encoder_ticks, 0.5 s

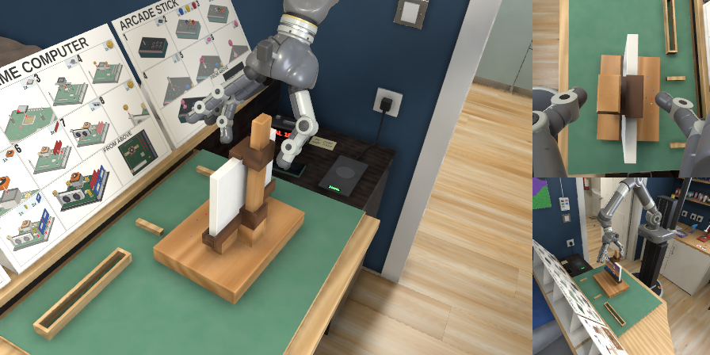R joints 16 35 29 94 -145 -58 -166, 644 197 252, 3 52 -86, 100 -4 0, 88, tips 0 -56 176, 30 113 167, 0 55 178, -30 115 165. Torso joints 831. Base. Camera 327 803 709, 34 -71 -61, -87 -49 8
2228,2447,2375,3120,394,1386,156,88,0,-56,176,30,113,167,0,55,178,-30,115,165,831,0,0,2048

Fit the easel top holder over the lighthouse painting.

2296,2375,2401,3105,435,1265,196,92,0,-59,176,30,125,157,0,57,178,-30,126,156,831,0,0,2048
